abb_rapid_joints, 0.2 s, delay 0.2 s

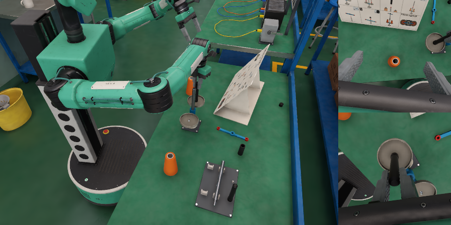R joints 103 13 -96 85 -78 88 17, 597 20 217, 0 -1 -100, 81 -58 1, 17. L joints 90 56 -56 117 -93 95 34, 562 248 372, 47 -21 -86, -42 -91 -1, 108. Torso joints 513. Base. Camera 580 -873 921, -10 70 -71, 99 12 -2
T_ROB_R: MoveAbsJ [102.8,13.2,-96.4,85.5,-77.9,88.2,16.8], vmax, fine, tool0;
T_ROB_R: g_MoveTo 17.1;
T_ROB_L: MoveAbsJ [90.0,56.0,-56.4,116.8,-93.4,94.7,34.0], vmax, fine, tool0;
T_ROB_L: g_MoveTo 107.5;
Set_torso [513.4];
Set_base [0.0,0.0,0.0];

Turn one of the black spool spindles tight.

T_ROB_R: MoveAbsJ [104.8,13.0,-99.0,85.5,-75.7,86.0,67.8], vmax, fine, tool0;
T_ROB_R: g_MoveTo 14.1;
T_ROB_L: MoveAbsJ [90.0,56.1,-56.4,116.8,-93.4,94.7,34.0], vmax, fine, tool0;
Set_base [0.0,0.1,0.0];
